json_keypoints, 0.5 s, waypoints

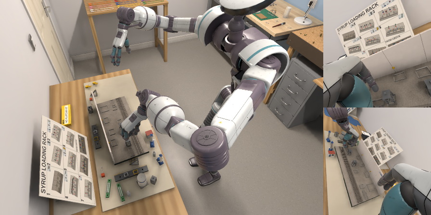R 559 -379 1164, 1 0 -100, 70 71 1, 119, tips 21 -14 152, 30 130 154, 6 130 155. L 636 97 988, 5 1 -100, -92 -38 -5, 21, tips 22 -29 153, 23 -87 155, 9 -54 93. Base. Camera 691 805 1958, -21 -64 -74, -95 32 -1
{"right": {"points": [557.2, -378.8, 1284.2, 509.9, -428.2, 1163.6, 607.4, -329.1, 1164.8], "thumb": [21.3, -13.6, 151.9], "index": [29.9, 129.6, 153.6], "middle": [5.7, 130.3, 154.5]}, "left": {"points": [630.0, 95.4, 1107.5, 616.9, 88.8, 986.6, 655.2, 104.6, 988.7], "thumb": [21.9, -29.0, 153.2], "index": [22.7, -87.4, 154.6], "middle": [8.6, -54.4, 92.6]}, "base": [0.0, 0.0, 0.000]}

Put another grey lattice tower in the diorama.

{"right": {"points": [557.3, -378.7, 1283.8, 509.8, -428.4, 1163.4, 607.3, -329.3, 1164.3], "thumb": [21.2, -13.5, 151.9], "index": [30.0, 129.5, 153.6]}, "left": {"points": [577.6, 282.4, 1101.3, 566.1, 272.0, 980.5, 596.1, 300.7, 982.3], "thumb": [21.7, -29.1, 153.2], "index": [22.6, -87.2, 154.6], "middle": [8.5, -54.5, 92.8]}, "base": [-0.1, 0.1, 0.000]}
